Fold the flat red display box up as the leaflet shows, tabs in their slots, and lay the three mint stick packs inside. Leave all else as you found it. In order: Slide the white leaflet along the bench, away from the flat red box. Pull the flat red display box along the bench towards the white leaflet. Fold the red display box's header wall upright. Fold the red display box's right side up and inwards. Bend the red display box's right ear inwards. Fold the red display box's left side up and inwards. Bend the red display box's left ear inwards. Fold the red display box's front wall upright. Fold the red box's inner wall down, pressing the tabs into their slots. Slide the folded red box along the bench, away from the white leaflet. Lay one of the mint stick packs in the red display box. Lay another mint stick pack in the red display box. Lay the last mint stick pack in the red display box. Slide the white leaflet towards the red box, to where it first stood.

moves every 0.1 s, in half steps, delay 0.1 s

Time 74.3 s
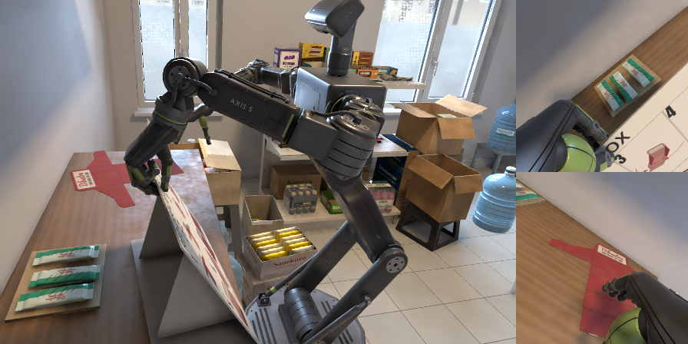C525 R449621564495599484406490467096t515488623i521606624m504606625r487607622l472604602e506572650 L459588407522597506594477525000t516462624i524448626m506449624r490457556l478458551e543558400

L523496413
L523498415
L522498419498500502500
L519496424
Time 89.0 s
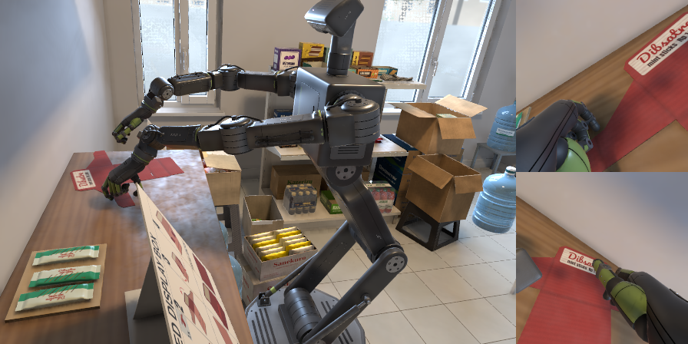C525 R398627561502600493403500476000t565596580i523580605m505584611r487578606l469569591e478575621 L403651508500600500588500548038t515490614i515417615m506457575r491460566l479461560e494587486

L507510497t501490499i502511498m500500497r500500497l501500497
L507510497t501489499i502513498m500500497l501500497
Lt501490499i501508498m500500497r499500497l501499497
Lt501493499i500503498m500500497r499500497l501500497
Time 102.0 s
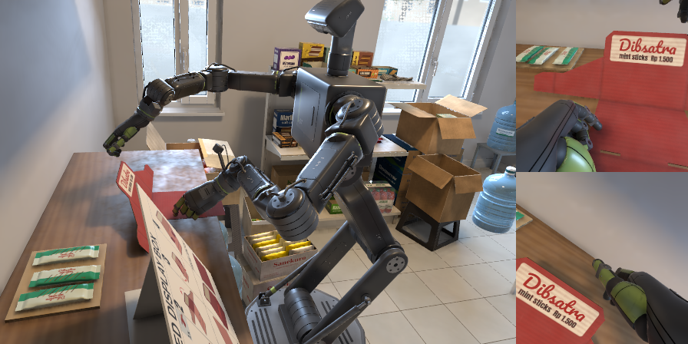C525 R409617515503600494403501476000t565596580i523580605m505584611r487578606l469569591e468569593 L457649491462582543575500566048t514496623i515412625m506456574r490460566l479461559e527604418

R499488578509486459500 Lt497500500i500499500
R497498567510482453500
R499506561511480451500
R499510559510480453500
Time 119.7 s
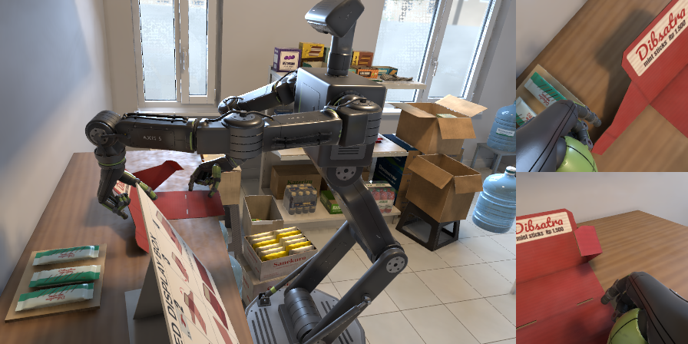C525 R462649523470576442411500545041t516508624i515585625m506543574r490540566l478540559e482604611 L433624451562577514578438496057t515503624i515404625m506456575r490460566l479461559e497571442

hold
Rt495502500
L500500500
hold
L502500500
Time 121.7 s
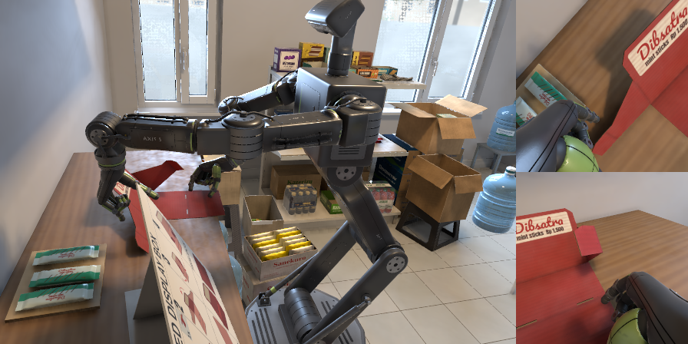C525 R463649523471576442411500545041t516508624i515585625m506543574r490540566l478540559e482604611 L433625451562577513578438497068t515510624i515397625m506456574r490460566l479461559e498572442

Ri499498500 L510534500t500490502i500509502m500500498r500500498l500500499
L512534501t500496500i500503500m500500501r500500501l500500501
Rt498502500 L516534502t500498499i500501499m500500501r500500501l500500501
L528528504t500501500i500499500m500500501r500500501e518510465
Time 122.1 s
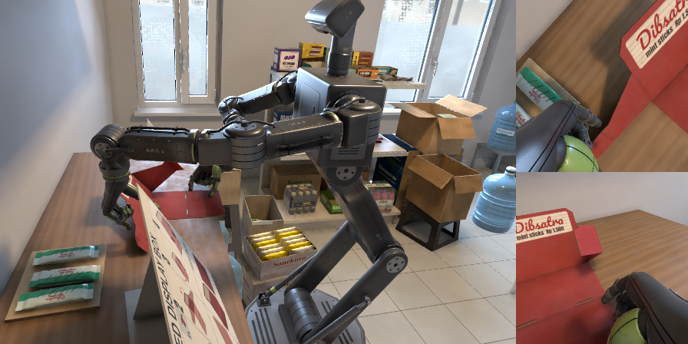C525 R462649523471576442410500545041t516508624i515585625m506543574r490540566l478540559e482604611 L435633451562577513578438497056t515502626i515405627m506456573r490460565l478461559e499576439

L539516509502500502500t500491501i500509501m500500498r500500498l501500498
Rt499503500 L549500511503500505500t499500500i500501500m500500501r501500500l501500500
L554486516505500507500t500502499i500498499m500500501r500500501
L556474525506498510500i500494499r500500501l500500501
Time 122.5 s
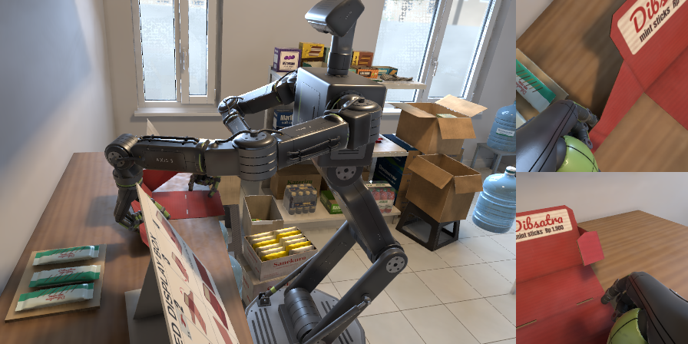C525 R463649523471576442411500545041t516508624i515585625m506543574r490540566l478540559e482604611 L442637452561578514579439496050t515498626i515409627m506457573r490460565l479461559e506577428

L560466536508498510500t500503499
L557464547510498512500t500497501i500504501m500500499r500500499l500500499
Rt499503501 L551468558511498517500t500491501i500510501m500500497r500500497l500500497
L540476570511496523500t500485501i501516501e538498469
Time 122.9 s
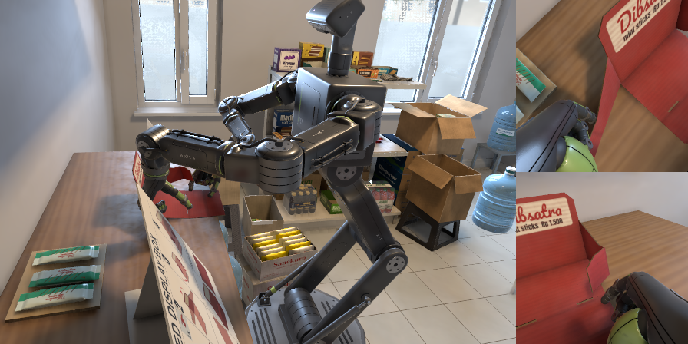C525 R463649523470576442411499545040t517509624i515585625m506543574r490540566l478540559e482604611 L454631459553583519584447495058t515503625i515403626m506456574r490460566l479461559e518576415

Rt499502500 L530484576512494529500t500485501i501515501m500500497r500500497l501500497e532496474
Ri498498501 L516492575511490533500t500485499i501516499m500500497r500500497l501499498e522504484
L504498573509486533500t500507499i500493499m500500503r500500503l500500503
L491502568507486526500t500506499i500493499r500500502l500500502
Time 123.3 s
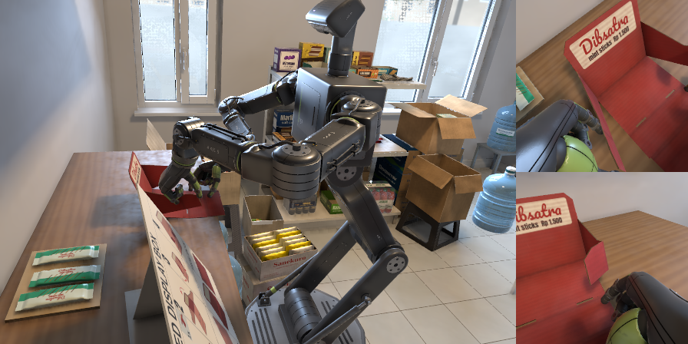C525 R463649523470576442411499545039t518510625i515585625m506543574r490540566l478540559e482604611 L459628475534590527594466496031t515485626i515421627m506456570r490460562l479460556e524576410

Rt499500500 L483506560504486519500t500504499i500494499r500500502
Rt499502500i500499500 L474506552501484515500t500502499i500496498r500500502l500500501
Rt498507500i500495500m500500498r500500498l501500499 L469508546499484512500t500499499i500500499
Rt499511499i501491499m500500497r500500497l501500497 L466512542498484510500i500501500
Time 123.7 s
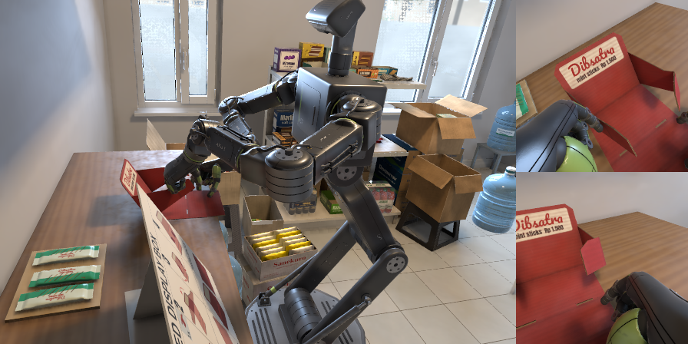C525 R462649523470576442411498545039t517510625i515584626m506543574r490540566l478540559e482604611 L455629488515593532598482506039t515490624i515415625m506456574r490460565l479461558e520579413

Rt498509499i500492499m500500497 L465516537498482510500t500496500i500506501
Rt498503499m500500497r500500497l500500497 L462520535498482508500t500495500i500506500r500500499
Rt497498500i499496500m500500497r500500497 L458522532501482506500t501488499i501512499m500500497r500500497l500500498
Rt497496500i499498500m500500497l500500498 L455524527502484502500t501482498i502517498l501500497e469512540
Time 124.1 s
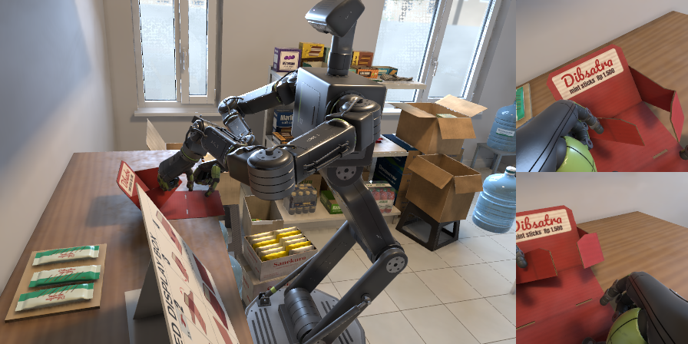C525 R462649523470576443411499545030t518517624i516582625m507543570r490540562l479540556e482604611 L446633496505594532598489519035t515487624i515420625m506456574r490460566l478461559e513583421

Rt497496501i499500500m500501498r500501498l500501499 L454524521500488500500t501482498i502517498m500500497r500500497
Rt497495501m500501500r500501500 L456524515500492500500t499505501i499494501m500500502r500500502l500500502
Rt497494500i499501500m500500502r500500501l500500501 L461524508500496498500i498486502r500500502l500500502
Rr500500502l500499502 L477514501i498484502
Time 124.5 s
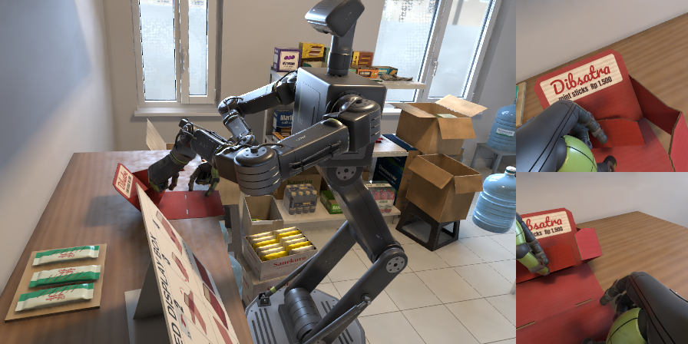C525 R462649523470576442411499545031t518517624i516582625m507544568r490541560l479540554e482604611 L436638501501594533596489528011t516472623i517435624m506456572r490460563l479461557e506586430

Rt497494500m500500503r500500502 L494502499t500506500i498490500m500500501r500499501l500500501
Ri499501500m500500502r500500502l501500502 L522482495502504500500t500504500i499492500
Rm500500502r500500502l501500502 L544466487502508498500t500501500i499496500
Rt497496500i499501500 L546460479501508488500i500503500
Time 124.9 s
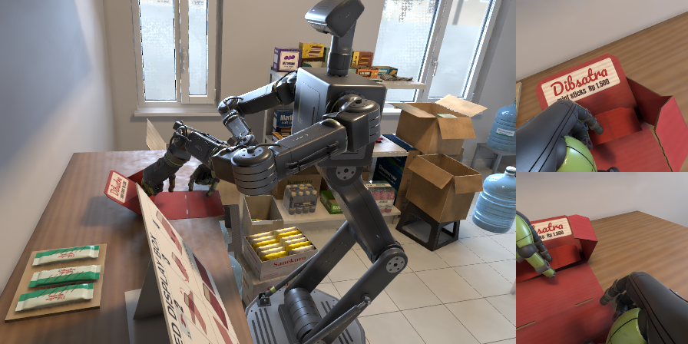C525 R462649523470576442411499545034t518514624i516582625m507544571r490541562l479540557e482604611 L435639502503594534596488527032t515484624i514418625m506456574r490460566l479461559e506586431

Rm500500501r500500501 L534462475497510475500t500496500i501504500
Ri499501500 L522466474498512465500t500497500i501501500
Rm500500501r500500501 L517470471500514463500t500491499i501506499m500500498r500500499l500500499
L519472459507526469500t501485498i501513499m500500497r500500497l501500497
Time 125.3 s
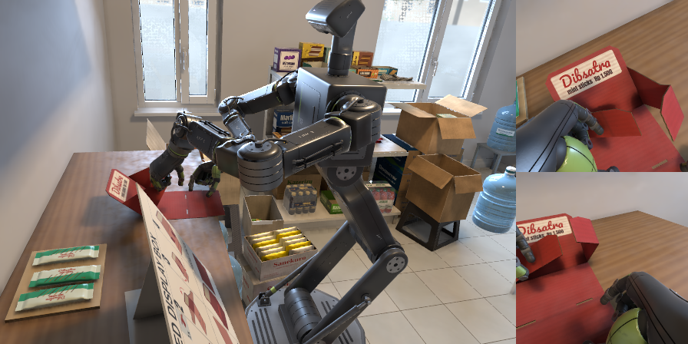C525 R462649523470576442411499545035t518514624i516583625m506544572r490541564l479540558e482604611 L443631496520592533594473520029t515482624i515420625m506456574r490460566l478461559e508581427

L523474442515540479500t502479495i502520496m500500497
L521480433520546484500t502485497i502517497m500500497r500500497l501499497
L513484431521548486500t499513502i499493501m500500502r500500502l500500502
Rl500500501 L500484434520546486500m500500502r500500502l500501503
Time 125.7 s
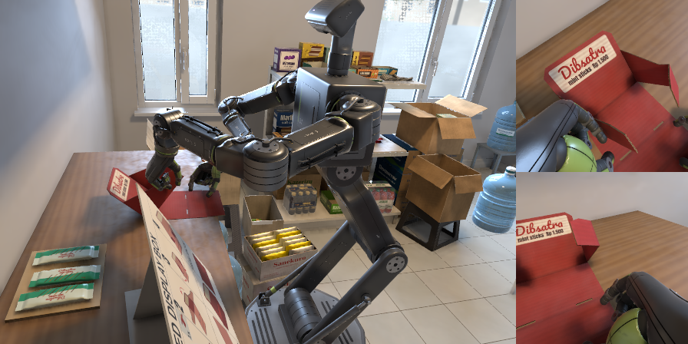C525 R462649523470576442411499545035t518513624i516583625m506544573r490541565l479540558e482604611 L448626485544584532589455493000t517462620i517439622m506456570r490460563l479460556e511580423

L487482440518544485500
L473474457515538487500m500500502r500500502
L463468471510530490500
L465466490508528492500t500501500
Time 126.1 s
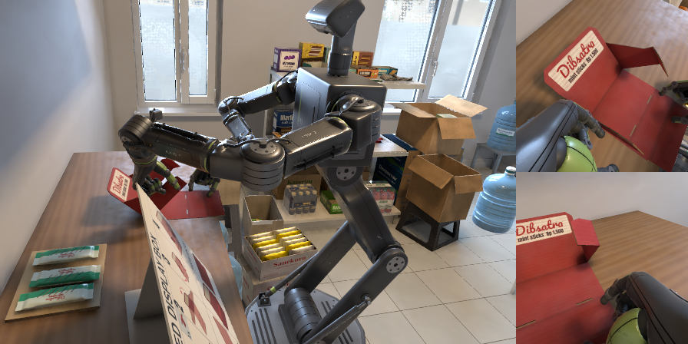C525 R462649523470576442411499545035t518513624i516584625m506544573r490541565l479539559e482604611 L446622473562574526577450460024t515480624i515426625m506457573r491460565l479461559e507580428

L479460522513534495500
L492462543516534500500
L501478531510520502500
hold
